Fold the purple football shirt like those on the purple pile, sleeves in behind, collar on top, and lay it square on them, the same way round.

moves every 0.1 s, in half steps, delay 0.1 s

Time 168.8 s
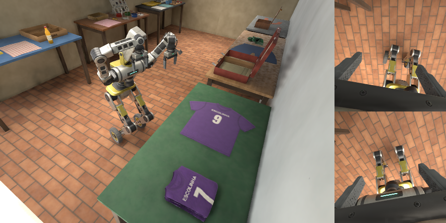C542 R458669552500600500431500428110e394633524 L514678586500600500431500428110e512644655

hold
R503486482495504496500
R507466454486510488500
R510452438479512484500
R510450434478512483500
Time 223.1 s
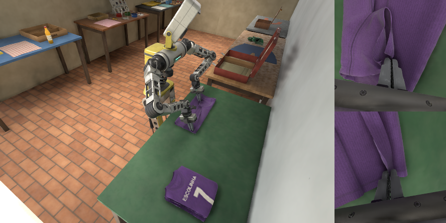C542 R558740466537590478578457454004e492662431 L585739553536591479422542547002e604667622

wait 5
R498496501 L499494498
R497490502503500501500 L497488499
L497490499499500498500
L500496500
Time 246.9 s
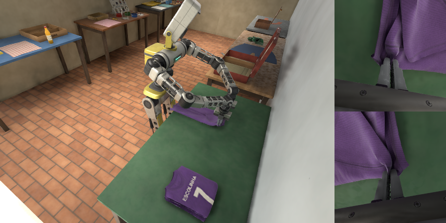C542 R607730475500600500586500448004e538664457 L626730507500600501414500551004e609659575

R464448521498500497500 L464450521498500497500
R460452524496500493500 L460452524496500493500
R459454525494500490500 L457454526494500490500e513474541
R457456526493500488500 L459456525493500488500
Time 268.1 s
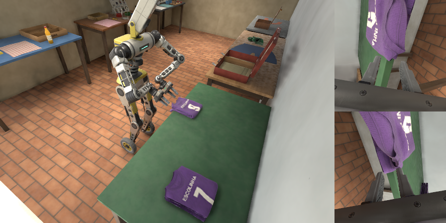C542 R514736530578543454537410478042e451687491 L533736562578543454463590522054e537683635

R488516507491500489536 L490516506493500488535
R491518505493500488500 L494518506493500488500
R498516504494500490500 L497516502494500490500
R498516501495500491500 L498516501495500491500e485516502
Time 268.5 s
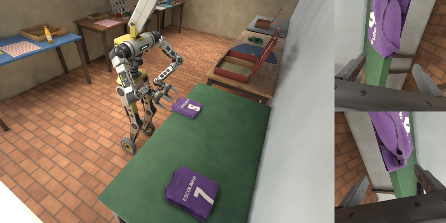C542 R512739532581534452529406483093e451690494 L532739563581534452471594518094e534687634

R500512500 L500512500e486514508
R500508500 L500510500e488512512
R500506500
hold
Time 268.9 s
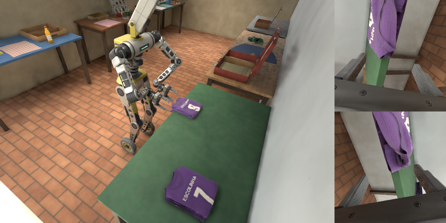C542 R512742532582531451526405484093e450692496 L531742563582531452473595516094e531690635

R500500500
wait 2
R511498496497500495500 L509500492497500495500
R527496491493500488500 L520498483493502488500
R536496486491500485500 L529496478489502486500
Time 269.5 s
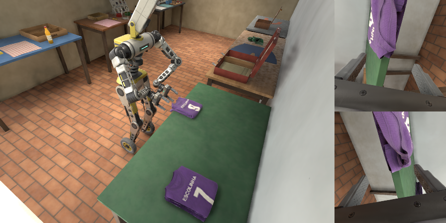C542 R513742531582529451525404485093e450692497 L532742563582529452475596515094e531691635

R537496480491500485500 L535496477491500485500
R538494478492500486500e518494508 L538496478491500485500
R540494476493500488500e520492507 L538494478492500486500
R533496481495500491500 L533496481495500491500
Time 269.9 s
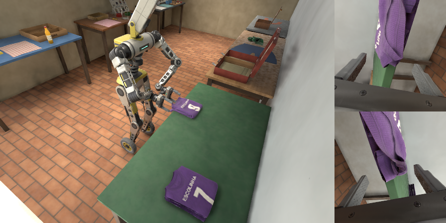C542 R521741527585516450514401492093e454692499 L540741558585516449486599508094e530691632

R524498486497500495500 L526498485497500495500
R514498492 L514498492
R505500497
hold
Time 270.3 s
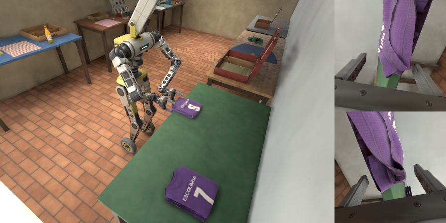C542 R527740524585510449509401495093e456691499 L545740554585510449491599505094e531690630

hold
R498498501500500500480 L497500499500500500479
R497496502 L495496499
R495492503 L494492501
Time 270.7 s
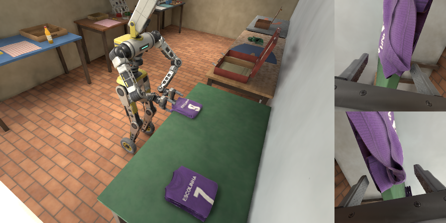C542 R527740524585511449509401495093e456691499 L545740554585510449491599505073e530690630

R493490504 L493488504
R491486505 L493486504
R491484505 L491484505
R491482505 L491484505
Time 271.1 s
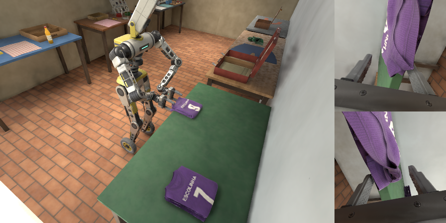C542 R525737525585511449509401495073e455691498 L543737555585510449491599505073e531690630

R493482504 L493482504e510492501
R497484502 L497484502
R502488499 L502488499
R507492496 L507492496
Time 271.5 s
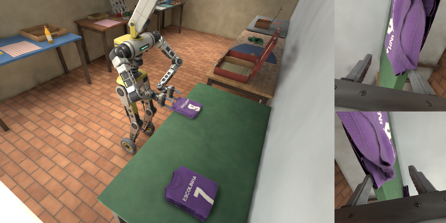C542 R524734526585511449509401495073e455690497 L542734556585510449491599505073e533689631

R512498493 L512496493
R515500491 L515500491
R514500492 L514502492
R509500495 L509500495
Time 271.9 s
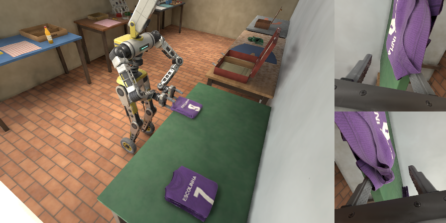C542 R527733524585510449509401495073e455689496 L545733554585510449491599505073e533688631

hold
hold
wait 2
R502512499499500498460e506500506 L498514501500500500460
R502524499499500498460 L498526501501500502460
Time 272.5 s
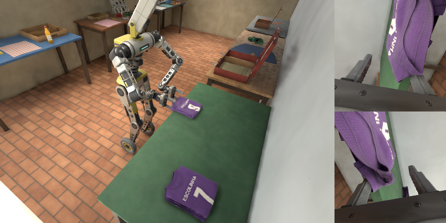C542 R527733524585511449509401495073e456689496 L545733554585510449491599505073e534688631

R500524500500500500460 L498526501501500502460
R498518501500500500460 L500518500500500500465
R498510501 L500510500
hold
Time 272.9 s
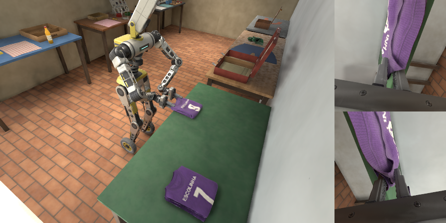C542 R527738524585510449508400495007e456690498 L545738554585511449491599505007e532690630

hold
hold
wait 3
R503490498502498503500 L503488501502500503500
R504478495504498507500 L506476499503500505500
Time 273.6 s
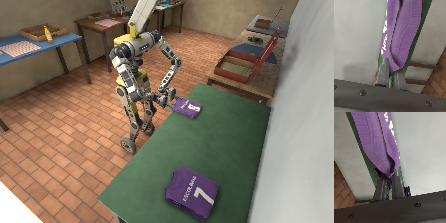C542 R527738524586510449509401495007e456691498 L545738554585511449490599506007e531690630

R507470496506500510500 L507468496505500509500
R507466496504500511500 L509464495506500510500e525472506
R509460495505500513500 L510460494507498512500
R510456494508500514500 L510456494508498514500
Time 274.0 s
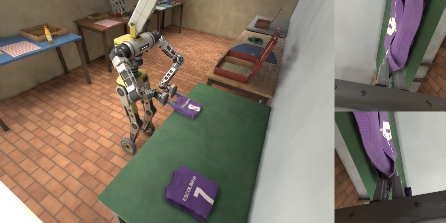C542 R529731523585519450517402491007e456686493 L547731553584519450483598510006e536685632

R512454493509500515500e509464472 L510454494509500515500
R512450493509500515500e510462473 L512450493507502516500
R512446493510500517500e507460473 L512448493509500518500
R512446493512500521500 L512446493511500519500
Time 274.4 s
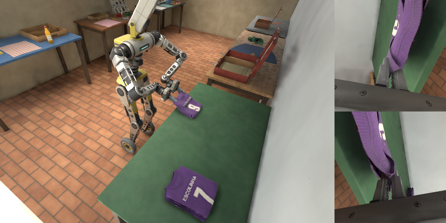C542 R531720521582533452528405484007e457679487 L549720552581533452472594516006e541678634

R510444494512500521500 L510442494512500521500
R509442495512500521500 L511442496512500521500
R507442496511500519500 L507442496512500521500e522454498
R505440497511502519500 L505440497511500519500e520452495
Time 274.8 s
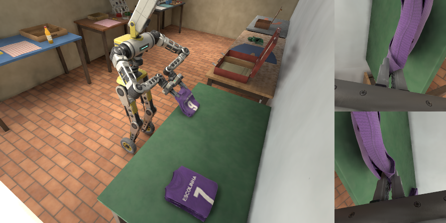C542 R534707520575549456542413475007e458670482 L552707550575549455458587525006e546669636

R503440498512502521500 L503440498511500519500
R504440500511500519500 L503440498511500519500
R502442499509500518500 L502442499510498517500
R500444500509500515500e516456495 L500444500509498515500
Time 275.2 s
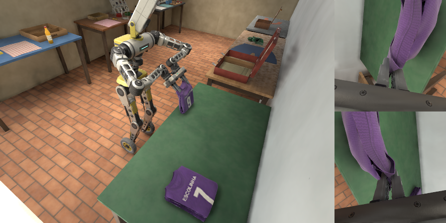C542 R534694520567563460554422468007e461662479 L552694550567563460446578532006e550659635

R498446501508500514500e513460495 L500446500508500514500
R498448501507500512500 L498448501507500512500
R497452502506500510500 L497452502506500510500
R495454503505500509500 L495456503506500510500
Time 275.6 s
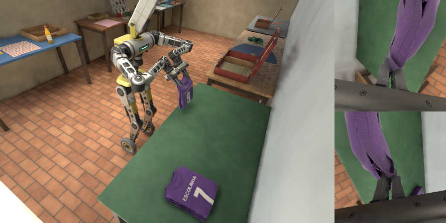C542 R534682520561571464561430464007e464654478 L552682550560571464439570536006e552652634

R495458503505500509500 L495458503505500509500
R495462503504500507500 L495462503504500507500
R495468503503500505500 L495468503503500505500
R495474503502500503500 L495474503502500503500
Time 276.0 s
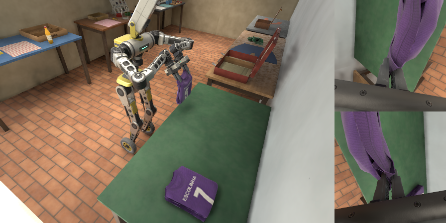C542 R533673521557575467565434462007e466649478 L551673551556576466435565538006e553647632

R497486502 L497484502
R500496500
hold
hold
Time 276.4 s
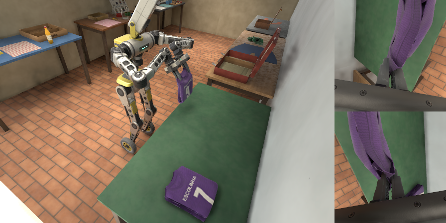C542 R532671521556576468566435462007e466647478 L550670551555576467434564539006e553645631

R500500500501500502500
hold
hold
hold
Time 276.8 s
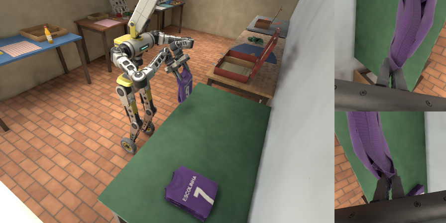C542 R532671521555577468566436461007e466647478 L550670551555576467434564539006e553645631

hold
hold
hold
hold
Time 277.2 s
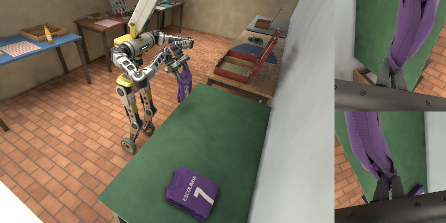C542 R532670521555577468566436461007e466647478 L550670551555576467434564539006e553645631

hold
hold
hold
hold
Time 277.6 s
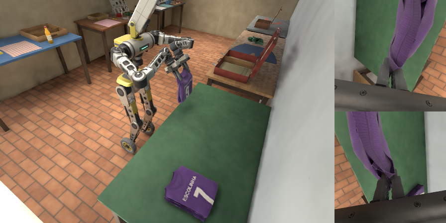C542 R532671521555577468566436461007e466647478 L550670551555576467434564539006e553645631

hold
hold
hold
hold
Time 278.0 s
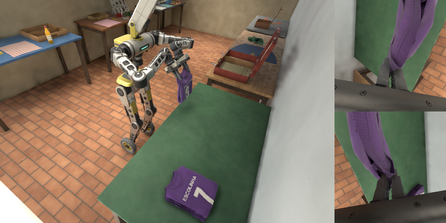C542 R532671521555577468566436461007e466647478 L550670551555576467434564539006e553645631

hold
hold
hold
hold
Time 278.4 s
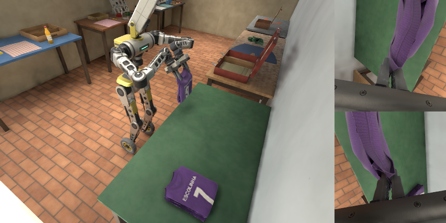C542 R532671521555577468566436461007e466647478 L550670551555576467434564539006e553645631

hold
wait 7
B500500496
B500500489
B500500480
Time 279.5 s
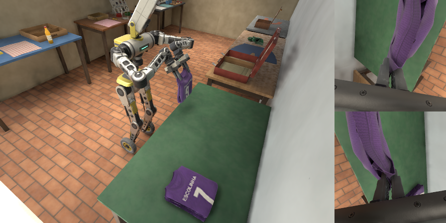C542 R532671520555577468566436461007e466647478 L550670551555576467434564539006e553645631

B500500473
R497500499 B500500466
L499500498 B500500460
R499500498500502500500 B500500453
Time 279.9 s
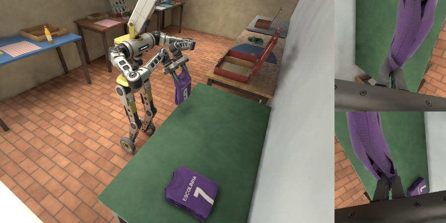C542 R526671513553577463563436456007e457647477 L547670542552576462438564544006e556645622

B500500447
B500500441
B500500436
B500500431
